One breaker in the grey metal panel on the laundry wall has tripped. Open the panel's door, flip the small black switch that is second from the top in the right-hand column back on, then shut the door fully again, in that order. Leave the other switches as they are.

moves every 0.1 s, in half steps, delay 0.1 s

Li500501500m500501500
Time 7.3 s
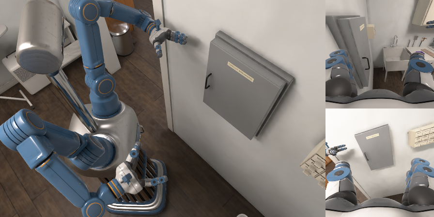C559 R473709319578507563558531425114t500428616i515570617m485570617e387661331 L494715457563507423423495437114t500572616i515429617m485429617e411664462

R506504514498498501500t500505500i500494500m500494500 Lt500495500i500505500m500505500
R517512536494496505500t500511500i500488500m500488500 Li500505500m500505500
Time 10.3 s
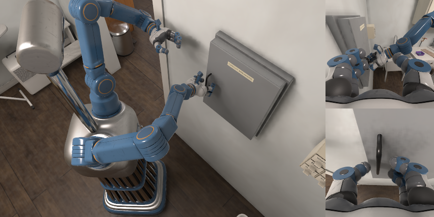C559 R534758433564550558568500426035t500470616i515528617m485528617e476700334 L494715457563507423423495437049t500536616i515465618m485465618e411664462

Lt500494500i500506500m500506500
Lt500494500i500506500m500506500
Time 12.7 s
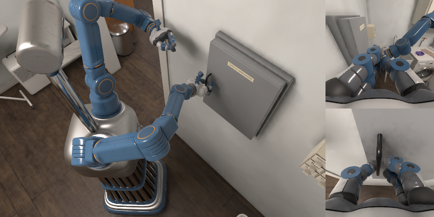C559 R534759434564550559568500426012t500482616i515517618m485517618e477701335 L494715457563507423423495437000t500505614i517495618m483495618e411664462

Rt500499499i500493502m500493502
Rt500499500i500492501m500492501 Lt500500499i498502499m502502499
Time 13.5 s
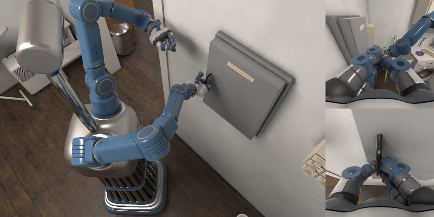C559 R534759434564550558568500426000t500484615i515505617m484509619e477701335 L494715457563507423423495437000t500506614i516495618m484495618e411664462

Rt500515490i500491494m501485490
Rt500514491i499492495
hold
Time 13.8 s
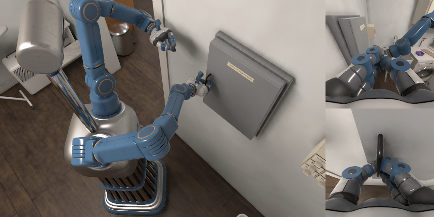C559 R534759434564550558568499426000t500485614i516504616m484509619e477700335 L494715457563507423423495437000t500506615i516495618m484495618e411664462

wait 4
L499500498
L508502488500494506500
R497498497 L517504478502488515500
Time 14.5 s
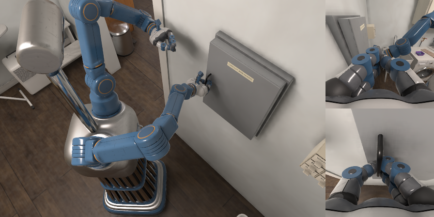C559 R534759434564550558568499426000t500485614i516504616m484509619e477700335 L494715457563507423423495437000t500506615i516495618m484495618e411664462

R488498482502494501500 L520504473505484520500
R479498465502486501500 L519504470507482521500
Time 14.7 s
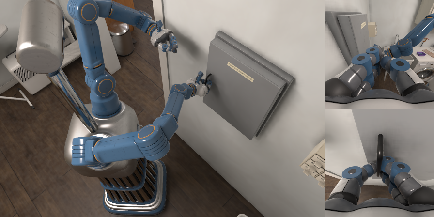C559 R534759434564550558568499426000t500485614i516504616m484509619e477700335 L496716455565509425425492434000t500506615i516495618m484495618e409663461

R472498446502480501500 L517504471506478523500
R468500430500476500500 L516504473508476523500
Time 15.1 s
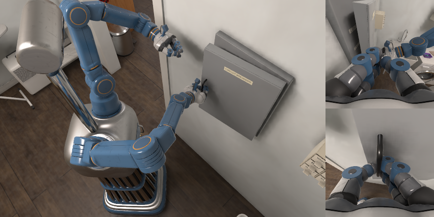C559 R528759423555550567577499437000t500485614i516504616m484509619e473698322 L501717448573526437440483422000t500506615i516495618m484495618e402661454

R474498397502470501500 L517504476511474520500
R481500393500468500500 L517504476512472518500
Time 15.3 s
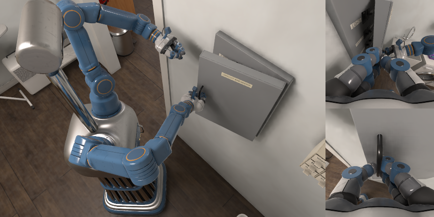C559 R524759413547550573584500446000t500485614i516504616m484509619e468697311 L503718446577535446449481416000t500506615i516495618m484495618e398661451

R490500391500468500500i498493495m502485490 L519504478513470514500
R498498391502468501500 L519506476513470512500
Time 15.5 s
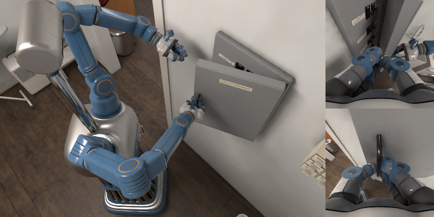C559 R522759401538550578590499457000t500485614i516504616m484509619e461696302 L505718443579543456460482410000t500506615i516495618m484495618e395661448

R506498391502470501500 L522506475514470508500
R514500392500472500500e478504475 L524506474513468504500
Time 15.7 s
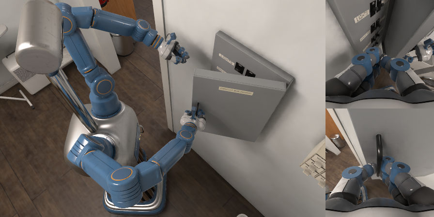C559 R521759392530550581594499465000t500485614i516504616m484509619e457696296 L506719441581547465469484406000t500506615i516495618m484495618e393660446

R523500392500476500500 L523508471512468501500
R530498394501478502500 L523510471513470499500e522500525
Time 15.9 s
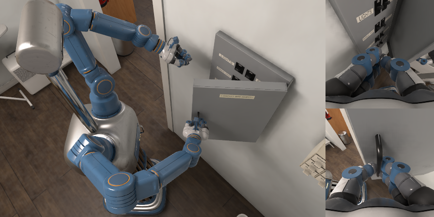C559 R522759377519550585598499479000t500485614i515504616m484509619e454697293 L509720437584551480483490402000t500506615i516495618m484495618e393660444

R539498399501480502500 L525510470512472495500e541504553
R547498403500484500500m503483489 L528510467510474493500e561504549
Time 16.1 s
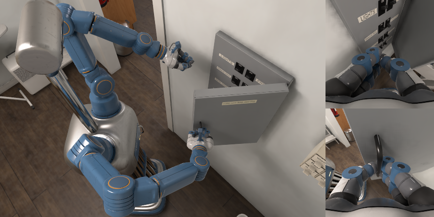C559 R524759365511550586599500487000t500485614i515504616m484510619e454699291 L512721434585552493495494400000t500506615i516495618m484495618e396660446

R554500407500490500500 L530508467507476490500
R561500411501492502500 L533510466505476489500
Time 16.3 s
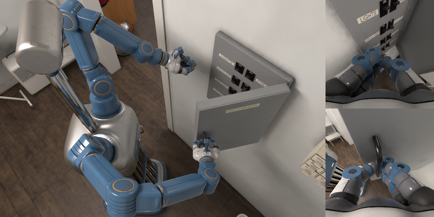C559 R529759354506550586600499494000t500485614i515503616m484509619e456703290 L515722430587550503505498400000t500506615i516495618m484495618e402661452

R568498416i499495497 L534510462506478487500
R572500425502502501500 L534512460504480487500
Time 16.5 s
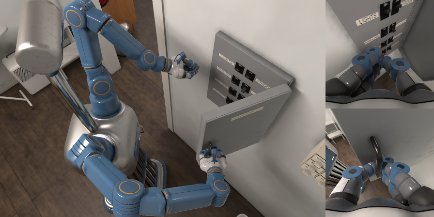C559 R535759344503550586600500497000t500486614i515503616m484509619e460709291 L518723426588546512514500401000t500506615i516495618m484495618e412662455

R565500440502506501500 L534512460503482488500
R554500451499508502500i500497498m502483489 L534512460503484488500
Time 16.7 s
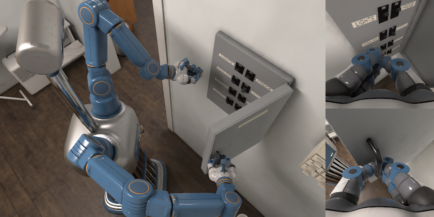C559 R543758335503550587600499497000t500487613i514502615m485509619e466716293 L522724421589541520521501402000t500506615i516495618m484495618e425664458

R536500461500508500500i501493496m499487492 L531510459503488490500
R527498472500508500500m497487493 L526508462500490492500
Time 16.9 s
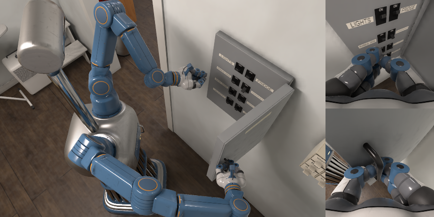C559 R549759330505550587600500495000t500490612i515502615m488506618e471722297 L526726417589538526527501404000t500506615i516495618m484495618e438668458

R516500482t500510492i500493496 L515506477
Rm496486492
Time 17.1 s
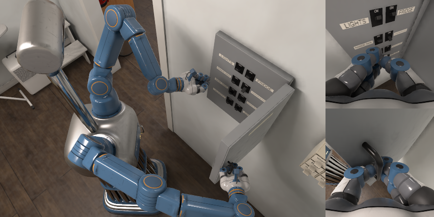C559 R552759327506549587600500494000t500489613i516501615m489507619e475727300 L530727412589535529531500405000t500506615i516495618m484495618e447672456

R502500494m495487492 L496498501
Rt500512491
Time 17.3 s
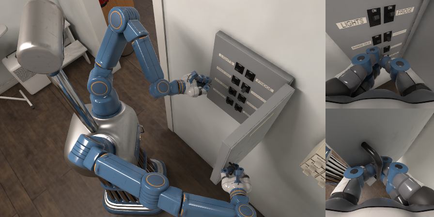C559 R553759327506549587600500494000t500488613i516500615m489507619e476729301 L531728411589535530532500405000t500506615i516495618m484495618e449672455

Ri500495497
Rm495488492
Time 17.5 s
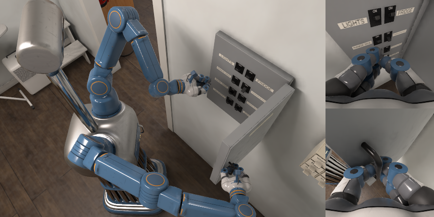C559 R553759327506549587600500494000t500488613i516500615m488506619e476729302 L530727412589534530532500405000t500506615i516495618m484495618e448672455

hold
R502500494t501512490i500494496m494488493 L499498498
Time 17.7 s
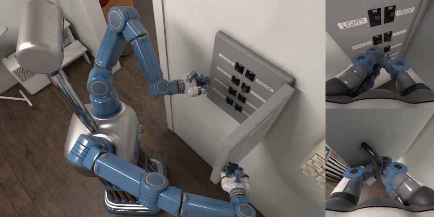C559 R553759327506549587600500494000t500488614i516500615m488506619e476729301 L530727411589534529531500405000t500506615i516495618m484495618e448672455

Rt501512490
Rm494488493
Rt501513490
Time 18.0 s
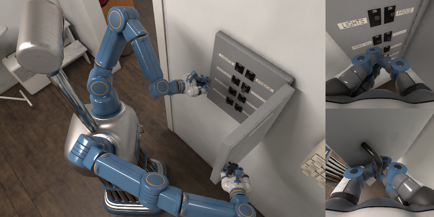C559 R553758327506549587600500494000t500488613i516500615m488506619e476729301 L530727411589534529531500405000t500506615i516495618m484495618e448672455

Rt501513490i500495496m494488493
Rt501513490 L509508496500498500500
Rt501513490m494488493 L527524493500496500500
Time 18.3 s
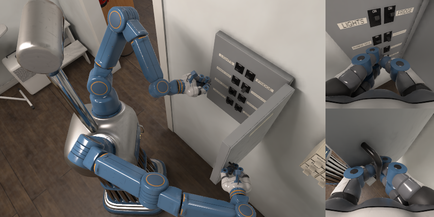C559 R553758327506549587600500494000t500488614i516500615m487507619e475729301 L530727411589534529531500405000t500506615i516495618m484495618e448672455

R502500492498506501500t501513489i500495497 L545538490499494502500
Rt501513489i500496497m494489493 L553546488499492504500
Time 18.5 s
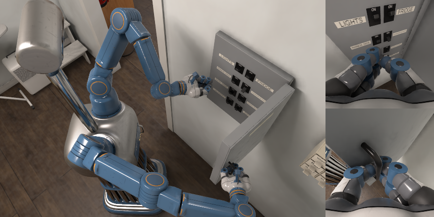C559 R553758327506549587600499493000t500488614i516499615m487506619e475728301 L532729411589534530532500405000t500506615i516495618m484495618e453675454

Rt501513489 L558552487499490504500
L562556487499488504500
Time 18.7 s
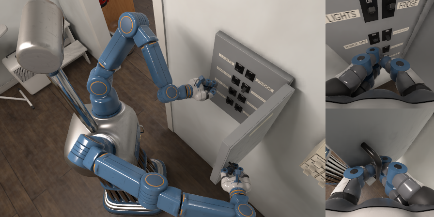C559 R553758327506549587600499493000t500488614i517499615m487506619e475728301 L539735410587536533536500407000t500506615i516495618m484495618e460679452

Rt501513489 L567556486496486505500
Rt501513489i499496498 L568556488496486505500
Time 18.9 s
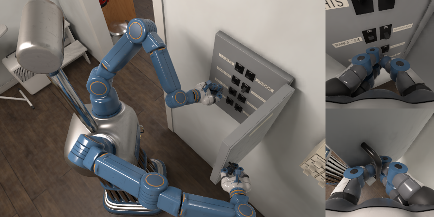C559 R553758327506549587600500493000t500488614i517499614m486507619e475728301 L546741408585538537540500409000t500506615i516495618m484495618e467685448

Rt501514489m494490494 L564550494499488504500
Rt501514489 L558542500499490504500e542556477
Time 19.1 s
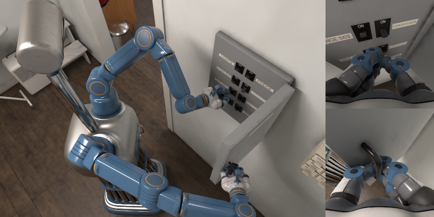C559 R553758327506549587600500493000t500488613i517499615m486507619e475728301 L554748407582540542546500411000t500506615i516495618m484495618e474692444

Rt501514489 L553532505497492503500
Rt501514488i499495496 L546522513
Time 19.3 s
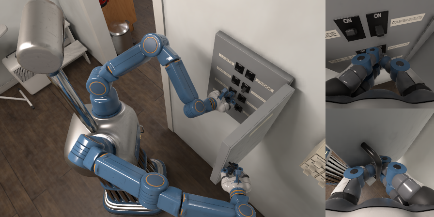C559 R553758327506549587600500493000t500488614i517500615m486507619e475728301 L561753407579542545549500413000t500506615i516495618m484495618e479698441

Rt501514488 L535510514
Rt501514488 L525504514
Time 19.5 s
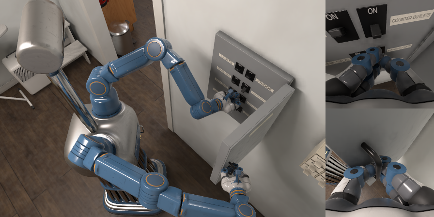C559 R553758327506549587600500493000t500488614i517500615m486507619e475728301 L567756408578543546551500414000t500506615i516495618m484495618e481702440

Rt501514488 L516496511
Rt501514488i498496498m494490494 L507488504
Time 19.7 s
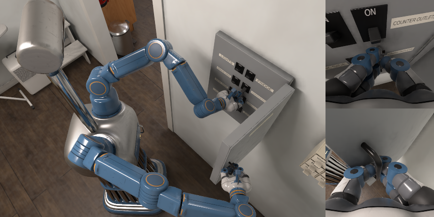C559 R553758327506549587600500493000t500488613i517499614m486507619e475728301 L570756410578543546551500414000t500506615i516495618m484495618e482704440

Rt502514488 L500482500
Rt502514488 L499478498
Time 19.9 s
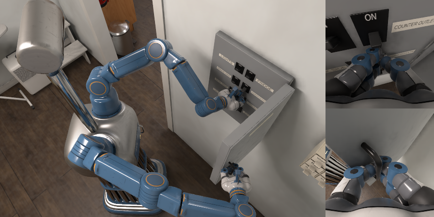C559 R553758327506549587600500493000t500488613i517499615m486507619e475728301 L571755411578543546551500414000t500506615i516495618m484495618e482703441

Rt502514488i498494496m495491495 L499478498
Rt502514487 L498478499
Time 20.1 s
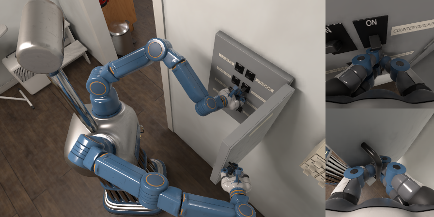C559 R553758327506549587600500493000t500488613i517500616m485507619e475728301 L571754411578543546551500414000t500506615i515495618m484495618e481702441

Rt502514487 L498486499
Rt502514487
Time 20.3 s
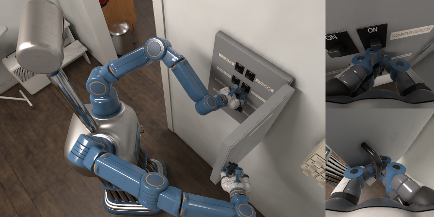C559 R553758327506549587600500493000t500488613i517500616m485507619e475728301 L571752411578542546551500414000t500506615i516495618m484495618e481701441

Rt502514488
Rt502514487
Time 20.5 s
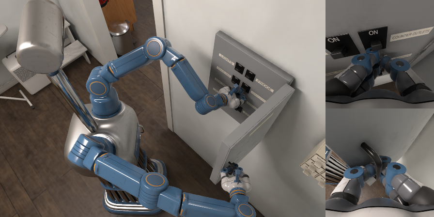C559 R553758327506549587600500493000t500488613i517500615m484507619e475728301 L571751411578543546551500414000t500506615i516495618m484495618e481701441

Rt502514487
Rt502515487
Rt502515487i497495496m497491495
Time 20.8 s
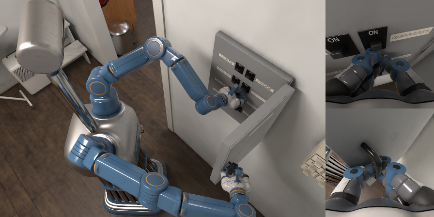C559 R553758327506549587600500494000t500488613i517500615m484507619e475728301 L571751411578543546551500414000t500506615i516495618m484495618e481701441

Rt502515487 L498498499
Rt502515487
Rt502515487
Rt502515487m497492495
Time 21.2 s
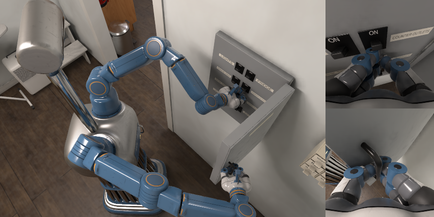C559 R553758327506549587600500494000t500489613i516499615m484507619e475728301 L571751411578543546551500414000t500506615i516495618m484495618e480701441

Rt502515487i497496497
R502500494t502515486 L495498496t500501500
R491500502498504499500t502515486 L475492485t500510503i499491503m501491503
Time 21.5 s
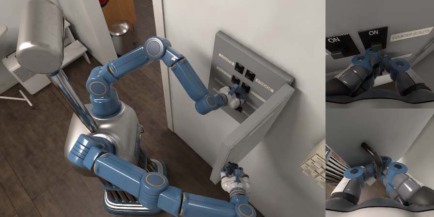C559 R553758327505549587600500494000t500489613i516499615m484508619e475728301 L571751411578543546551500414000t500506615i516495618m484495618e480701441

R478500512498502499500t502515486 L451486474t500527504i499474504m501474504
R461500526498500499500t502514487m497492496 L432474483t500538502i499462499m501462499
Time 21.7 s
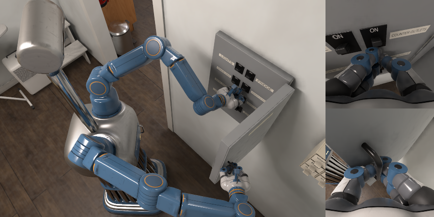C559 R551758328505549587600500495000t500490613i516499615m484507619e474727300 L567750409578542546551500414000t500511616i516492619m484492619e480700441

R449500539498498499500t502513487m498493496 L421464500t500531499i500466497m501466497
R438500555498498499500t502512489i497494497m499491496 L418458518
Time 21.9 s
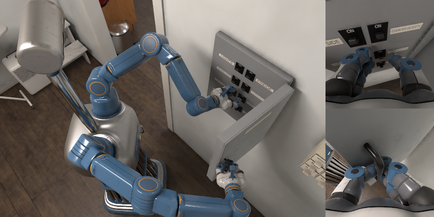C559 R548759331504549587600500496000t500491611i516500615m484508619e470721296 L561748407578542546551500414025t500527619i515478621m484479621e477696442

R430498571t502511490 L419454529t500510497e447448539
R428500583t502512489i497492495m500492496 L419452535i500493499m500493499e440448541
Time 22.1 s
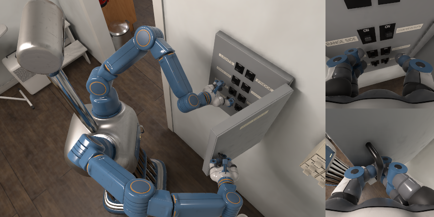C559 R541759339503549587600500496000t500491611i516501616m483507619e465715293 L550742410578542546550500414061t500543617i515459618m485459618e472689445

R432500591498504499500t502512489i498491494 L420452539
R441500596498508501500t502513488 L422452540t500501500
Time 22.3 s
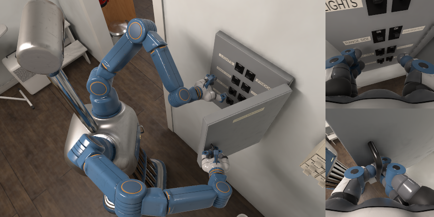C559 R534759348505549587600500495000t500490612i514502616m483507619e460708291 L541737414578542546550500414068t500546616i515456618m485456618e465684449

R447500599498510501500t502513488m501494497 L423452542
R454500603498514499500t502514487e485468510 L425452545
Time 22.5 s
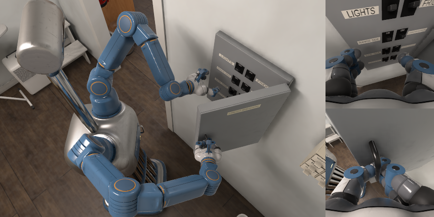C559 R528758359509549587599500489000t500489612i513502616m483506619e456702291 L533731418578542546550500414069t500547616i515455618m485455618e457677453

R462502610498518499500t502514487i502490493m501495497e494476515 L425454545
R470502612498520499500t502515487m500496498e507480525 L425454545
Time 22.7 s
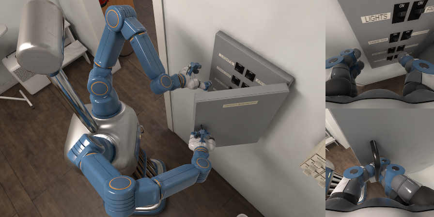C559 R525758370517549586598500481000t500489613i512502616m484506619e454699291 L525726423578542546550500414069t500547616i515455618m485455618e446671456

R478502612496520501500t501515487i504490493m500497499e520486533 L428454546
R488502613496522501500t501516486m499498499e532494540 L433456543
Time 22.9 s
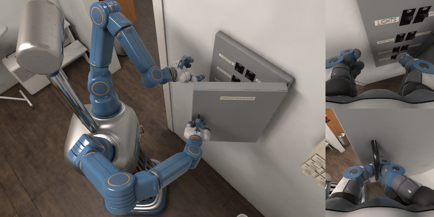C559 R523758382525549584596500471000t500488613i511502616m484505618e454697293 L516721428578542546550500414069t500547616i515455618m485455618e432666457

R497502613498524499500e542498550 L436458540
R505502612498526499500t501516486i507490493 L446464535
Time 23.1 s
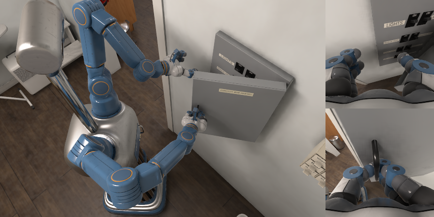C559 R522758394534549580592500461000t500488613i510501616m484505618e457697297 L509716433578542546551500414069t500547616i515455618m485455618e417662455

R514502610498526501500 L459472528
R522502606498526501500t501517486i509489493m499499500 L477484514
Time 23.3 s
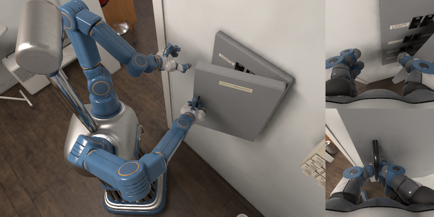C559 R524758406544549575586500450000t500487613i509501616m484506619e463698303 L503712436578542546551500414069t500547616i515455618m485455618e403661452

R526502599498524501500e545500596
R530502585498522501500e536498593
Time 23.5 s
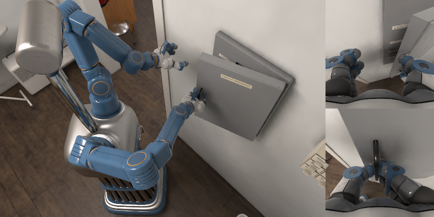C559 R527758417552549570580500440000t500487614i509501616m484506619e469700312 L501711437578542546551500414069t500547616i515455618m485455618e397661450

R529502573498518499500t501517485i510489493m498498499e528502585 L501500502
R525502559498514499500e521506571
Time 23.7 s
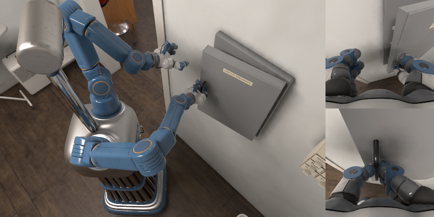C559 R530758424557549566575501434000t500487614i509501616m483506619e474700322 L501711437578543546551500414069t500547616i515455618m485455618e397661450

R522502548498510499500i511489493
R516502538498506499500
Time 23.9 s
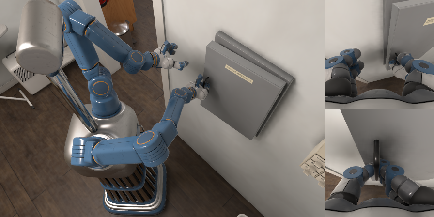C559 R533758430562549561570500428000t500487614i509501616m483506619e476701330 L501711437578543546551500414069t500547616i515455618m485455618e397661450

R511502528498502499500i512489492
R503502518
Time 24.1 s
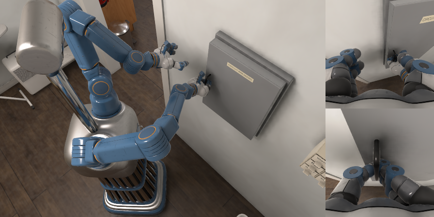C559 R536758435566549557566500425000t500487614i509502616m482506619e478702335 L501711437578543546551500414069t500547616i515455618m485455618e397661450

Rt500513491i506491494m502486491
hold
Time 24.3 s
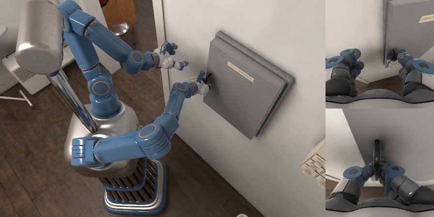C559 R537758435566549557565500424000t500487614i509502616m482507619e478702337 L501711437578542546551500414069t500547616i515455618m485455618e397661450

hold
Rm501488493
